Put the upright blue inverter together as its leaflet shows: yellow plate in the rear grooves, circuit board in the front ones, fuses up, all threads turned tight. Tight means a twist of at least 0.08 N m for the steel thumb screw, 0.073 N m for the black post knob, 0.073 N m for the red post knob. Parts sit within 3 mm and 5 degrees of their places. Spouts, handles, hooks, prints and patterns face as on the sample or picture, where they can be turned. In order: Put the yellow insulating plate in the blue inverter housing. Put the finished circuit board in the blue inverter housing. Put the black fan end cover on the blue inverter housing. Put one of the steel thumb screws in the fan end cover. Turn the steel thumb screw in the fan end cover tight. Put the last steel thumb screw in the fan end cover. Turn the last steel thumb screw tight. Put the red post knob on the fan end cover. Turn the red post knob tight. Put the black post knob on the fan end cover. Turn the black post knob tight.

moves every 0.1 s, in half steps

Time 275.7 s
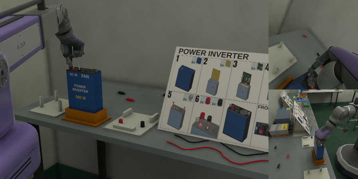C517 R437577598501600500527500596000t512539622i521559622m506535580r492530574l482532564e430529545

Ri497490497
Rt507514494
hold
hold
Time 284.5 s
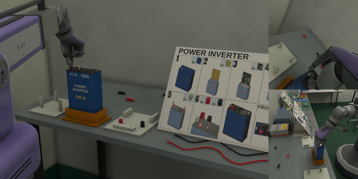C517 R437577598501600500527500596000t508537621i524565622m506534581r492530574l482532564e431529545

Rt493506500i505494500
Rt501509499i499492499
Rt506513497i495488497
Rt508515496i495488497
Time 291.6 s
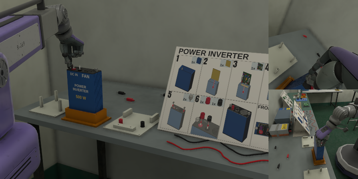C517 R436577598501600500527500596000t518541622i518557621m506534580r492530574l483532564e430529545

Rl500500501
Rt497497500i498504501
Rt496491501i498509501
Rt497490501i499510501
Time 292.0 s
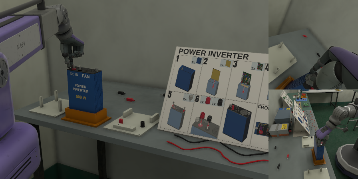C517 R437577598501600500527500596000t518538621i516563622m506535581r492530574l483532565e430529545

Rt495494501i501506501
Rt491499500i506501500
Rt489503500i510497500
Rt489506500i510495499
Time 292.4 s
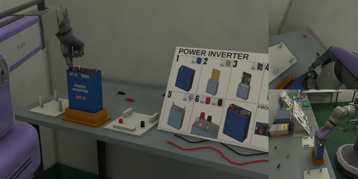C517 R437577598501600500527500596000t511536622i524564623m506535581r492530574l483532565e430529545

Rt493507500i505494499
Rt499509498i499491498
Rt504513496i495488497
Rt506515496i495488497
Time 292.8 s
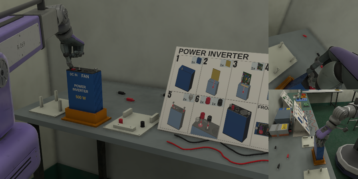C517 R437577598501600500527500596000t510539623i524555621m506536581r492530574l483532565e430529545

Rt507511497i497494498
Ri497495498
Rt506512495
Rt507512495i497494498
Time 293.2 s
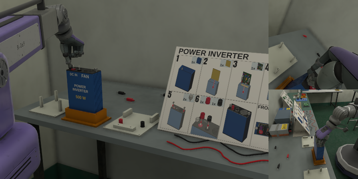C517 R437577598501600500527500596000t512539623i522556621m506536581r492530574l483532565e430529545

Rt507513494i497493497
Ri497492497
Rt506514494
Rt504514494
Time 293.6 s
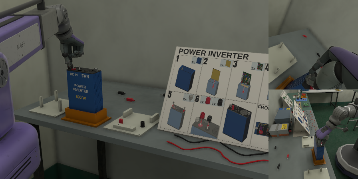C517 R437577598501600500527500596000t518540622i518558622m506535581r492530574l483532565e430529545

hold
Rt498497500i498505501
Rt498494500i498508501
Rt497494500
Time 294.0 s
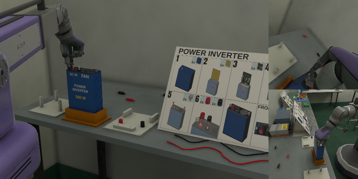C517 R437577598501600500527500596000t517536622i516565623m506535581r492530574l483532565e430529545

Rt493497500i504502501
Rt489502499i508498500
Rt488505500i510495500
Rt492507500i507494499
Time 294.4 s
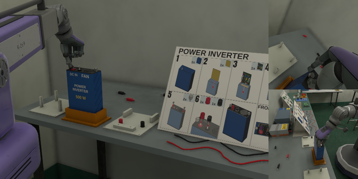C517 R437577598501600500527500596000t509537623i525562623m506535581r492530574l483532565e430529545

Rt496509499i501493499
Rt502513496i496489497
Rt506516495i495488496
Rt507511497i497494498
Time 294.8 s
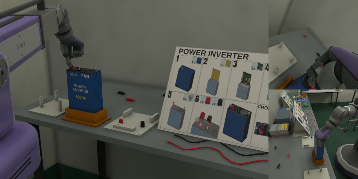C517 R437577598501600500527500596000t511539623i523555621m506536581r492530574l483532565e430529545

hold
Rt506511496i497494498
Rt506512495
Rt506512494i497493497
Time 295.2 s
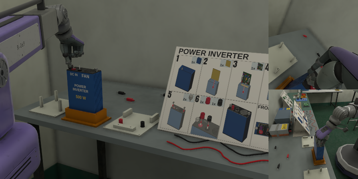C517 R437577598501600500527500596000t515540623i521556621m506536581r492530574l483532565e430529545

Rt505512494i497492497
Rt504512494
hold
hold
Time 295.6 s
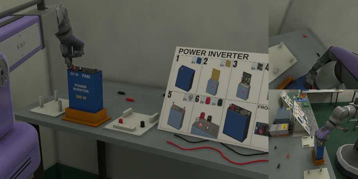C517 R437577598501600500527500596000t520544620i518556621m506535581r492530574l483532565e430529545

Rt497494501i498507501
Rt496491502i497510502
Rt496491501
Rt494495500i502505501
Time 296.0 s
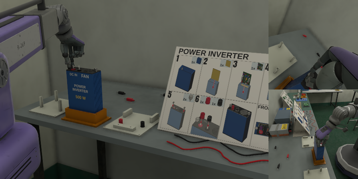C517 R437577598501600500527500596000t516536622i515565623m506535581r492530574l483532565e430529545

Rt491500500i507500501
Rt488503500i510496500
Rt490505500i509495499
Rt494507500i503493499
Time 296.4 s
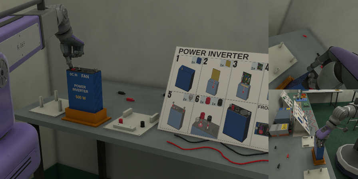C517 R437577598501600500527500596000t509538622i526561622m506535581r492530574l483532565e430529545

Rt500510498i498491498
Rt505514496i495488496
Rt507511497i496492498
Rt507511497
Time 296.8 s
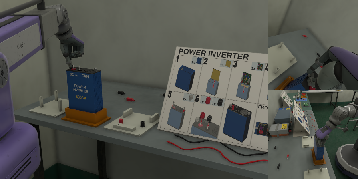C517 R437577598501600500527500596000t511539623i523556621m506536581r492530574l483532565e430529545

hold
Rt506512496i497493498
Rt506513494
Rt506513494i496492497
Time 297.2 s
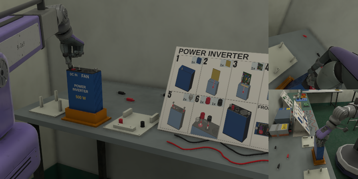C517 R437577598501600500527500596000t514539623i521557622m506535581r492530574l483532565e430529545

Rt506514493
hold
Rt504514494
Rt499499500i499502501
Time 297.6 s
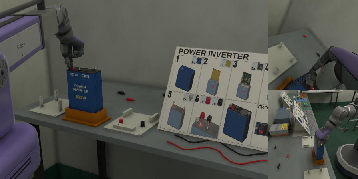C517 R437577598501600500527500596000t518540622i517560622m506535581r492530574l483532565e430529545

Rt498496500i498505501
Rt498494500i498506501
Rt496496500i500504501
Rt493499500i506501501
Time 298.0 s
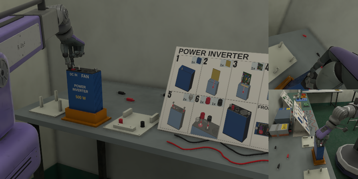C517 R437577598501600500527500596001t515535622i516566623m506535581r492530574l483532565e431529545

Rt489503499i509497500
Rt489505499i510495499
Rt493507500i506494499
Rt498509499i500492499
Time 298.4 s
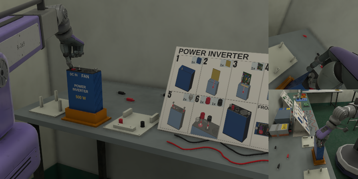C517 R436577598501600500527500596000t509538623i527560622m506535581r492530574l483532565e430529545

Rt503513497i495489497
Rt506515495i495488496
Rt507511497i497494498
hold
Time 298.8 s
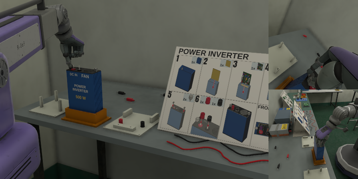C517 R437577598501600500527500596000t512539623i523555621m506536581r492530574l483532565e430529545

Rt506511496i497494498
Rt505512495
Rt505512494i497493497
Rt505513494i497492497
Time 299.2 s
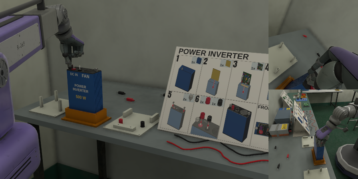C517 R437577598501600500527500596000t516540622i520556621m506535581r492530574l483532565e430529545

hold
Rt504512494
hold
Rt497494501i498508502
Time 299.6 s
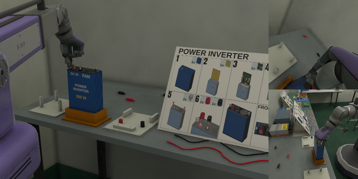C517 R437577598501600500527500596000t520544620i518555621m506535581r492530574l483532565e430529545

Rt497490501i498510502
Rt496491502i498510502
Rt493495501i503504501
Rt490500500i508499500
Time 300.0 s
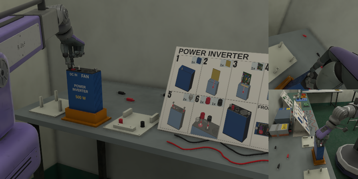C517 R437577598501600500527500596001t514535622i518566623m506535581r492530574l483532565e431529545

Rt488504500i510496500
Rt491506500i508495499
Rt495508499i502493499
Rt501512497i497490497
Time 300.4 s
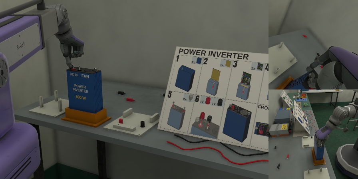C517 R437577598501600500527500596000t509538623i526558622m506536581r492530574l483532565e430529545

Rt505515495i495488496
Rt507512497i496493498
hold
Rt506511497i498496499
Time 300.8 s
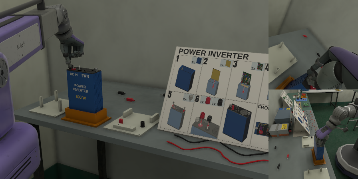C517 R437577598501600500527500596000t514540623i522554621m506536581r492530574l483532565e430529545

Rt505511495i498495498
Ri497495498
Rt504511494i497494498
Ri497494498
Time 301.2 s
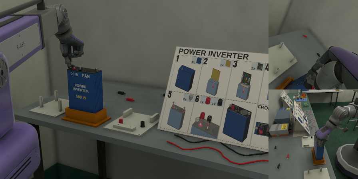C517 R436577598501600500527500596000t517542622i519554621m506535581r492530574l483532565e430529545

Rt503510495
Rt503511495
Rt499497500i498509502
Rt499494500i498512502
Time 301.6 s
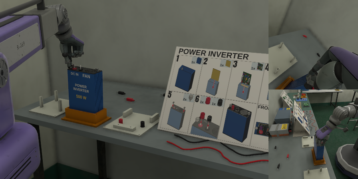C517 R437577598501600500527500596000t517541621i517556621m506535581r492530574l483532565e430529545

Rt499492500i498513502
Rt496495500i501506501
Rt492499500i506501500
Rt489503500i510497500
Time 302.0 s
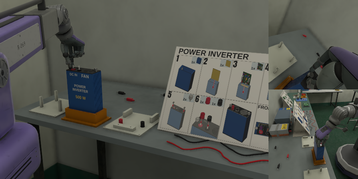C517 R437577598501600500527500596000t512535622i520565623m506535581r492530574l483532565e431529545

Rt490506500i510495499
Rt493507500i505494499
Rt500509499i499491498
Rt506513497i495488497
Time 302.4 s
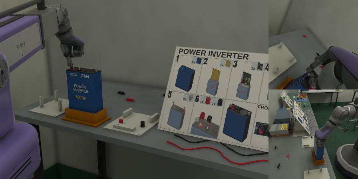C517 R437577598501600500527500596000t508539623i525556621m506536581r492530574l483532565e430528545

Rt508514496i495488497
Rt508511497i496494498
Rt508511497
Rt508512496i497494498
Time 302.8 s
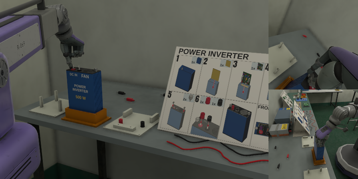C517 R437577598501600500527500596000t510539623i522556621m506536581r492530574l483532565e430529545

Rt509513495
Rt509513494i497492497
Rt509514494i497491497
Rt508514494
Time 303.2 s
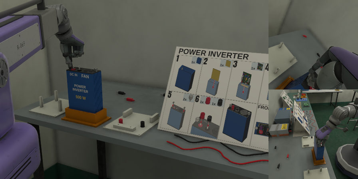C517 R437577598501600500527500596000t513539623i518559622m506535581r492530574l483532565e430529545

hold
hold
Rt501498499i498504500
Rt500495500i498506501
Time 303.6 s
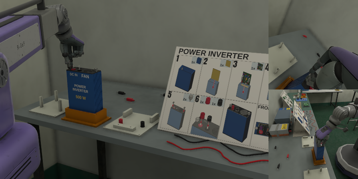C517 R437577598501600500527500596000t517538622i516562622m506535581r492530574l483532565e430529545

Rt499495500
Rt494498500i504502501
Rt490502499i509498500
Rt489505500i511495500
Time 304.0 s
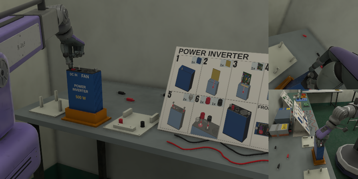C517 R437577598501600500527500596000t511536622i522564623m506535581r492530574l483532565e431529545

Rt492506500i507494499
Rt496508499i501493499
Rt502512497i496489497
Rt505515496i494488496
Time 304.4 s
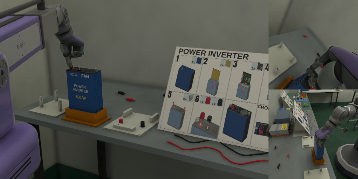C517 R437577598501600500527500596000t510539623i524555621m506536581r492530574l483532565e430529545

Rt507511497i496494498
hold
Rt507512496
Rt507512495i498494498
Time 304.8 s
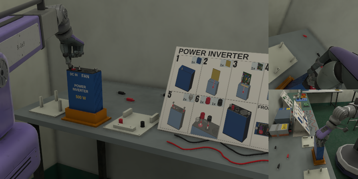C517 R437577598501600500527500596000t514540623i522556621m506536581r492530574l483532565e430529545

Rt506512494i497493497
Rt504512494
Ri498493497
hold
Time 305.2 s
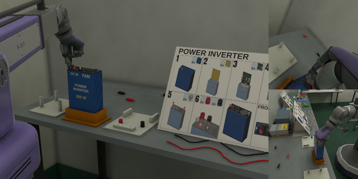C517 R437577598501600500527500596000t518543621i518555620m506535581r492530574l483532565e430529545

Rt502510495i499493498
Rt498495501i498508502
Rt498492501i498511502
Rt498492501i498511502
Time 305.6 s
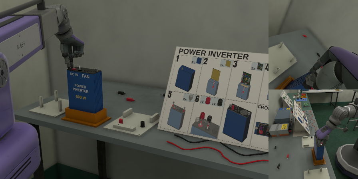C517 R437577598501600500527500596000t518537622i516563622m506535581r492530574l483532565e430529545

Rt495495500i502505501
Rt491499500i507500501
Rt488503500i510496500
Rt490505500i509495499
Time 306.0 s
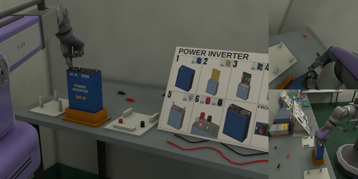C517 R437577598501600500527500596000t510536623i525563623m506535581r492530574l483532565e430529545

Rt494507499i503493498
Rt500511498i498491498
Rt505515496i495488497
Rt507511497i496492498
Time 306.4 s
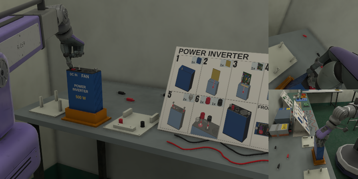C517 R437577598501600500527500596000t511539623i524555621m506536581r492530574l483532565e430529545

hold
Rt506511496i497495498
Rt506512495
Rt507512495i497494498
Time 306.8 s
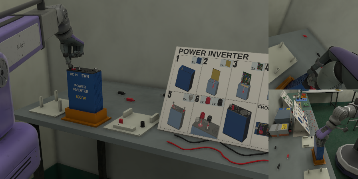C517 R437577598501600500527500596000t513539623i522555621m506536581r492530574l483532565e430529545

Rt507513494i497493497
hold
Ri498493498
Rt502510495
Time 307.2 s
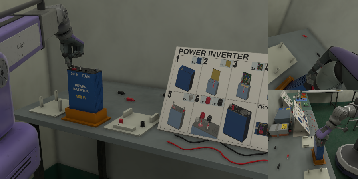C517 R437577598501600500527500596000t518543621i518554621m506535581r492530574l483532565e430529545

Rt498496501i498507502
Rt498493501i498510502
Rt498492501i498512502
Rt497494500i500506501
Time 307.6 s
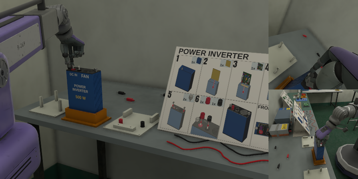C517 R437577598501600500527500596000t517536622i516565623m506535581r492530574l483532565e430529545

Rt493498500i505501501
Rt489503500i509497500
Rt489506500i510495499
Rt492507499i506494499
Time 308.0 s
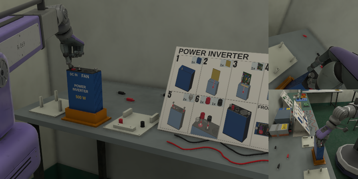C517 R437577598501600500527500596000t510537623i526561622m506535581r492530574l483532565e430529545

Rt498509498i500493498
Rt503513496i495489497
Rt506515496i495488497
Rt507511497i497494498
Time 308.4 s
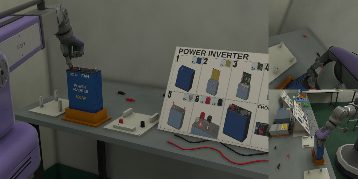C517 R437577598501600500527500596000t511539623i523555621m506536581r492530574l483532565e430529545

hold
Rt506511496i497494498
Rt506512495
Rt507513494i497493497
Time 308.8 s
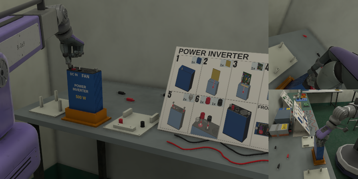C517 R437577598501600500527500596000t515540623i521555621m506535581r492530574l483532565e430529545

Ri497493498
Rt504512494
hold
hold
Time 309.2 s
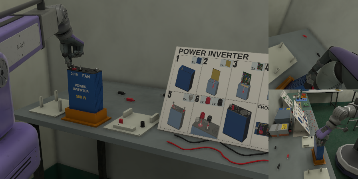C517 R437577598501600500527500596000t518543621i518554621m506535581r492530574l483532565e430529545

Rt498495501i498509502
Rt498492501i497512502
Ri498511502
Rt494495500i503505501
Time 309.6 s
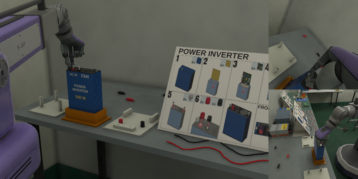C517 R437577598501600500527500596000t517535622i516565623m506535581r492530574l483532565e431529545

Rt490500500i508499501
Rt488504500i510496500
Rt491506500i508494499
Rt495508499i502493499
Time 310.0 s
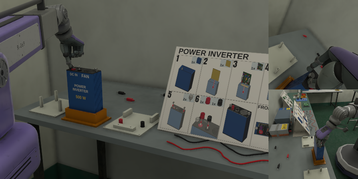C517 R437577598501600500527500596000t509537623i527561622m506535581r492530574l483532565e430529545

Rt501512497i497490497
Rt505515496i495488496
Rt507511497i496493498
hold
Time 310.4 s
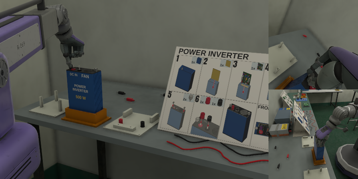C517 R437577598501600500527500596000t512539623i523555621m506536581r492530574l483532565e430529545

Rt506511496
Rt506512495i497494498
Ri497493498
Rt507513494i497493497
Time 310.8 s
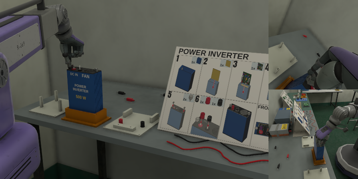C517 R436577598501600500527500596000t516540623i520555621m506535581r492530574l483532565e430529545

Ri498493498
hold
Ri499494498
Rt498496500i498508501
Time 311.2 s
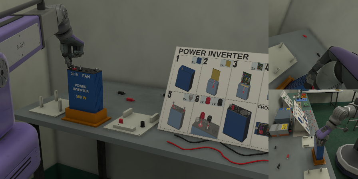C517 R437577598501600500527500596000t518542621i517554621m506535581r492530574l483532565e430529545

Rt498493500i498511502
Rt498492500i498512502
Rt496495500i501506501
Rt492499500i506501500
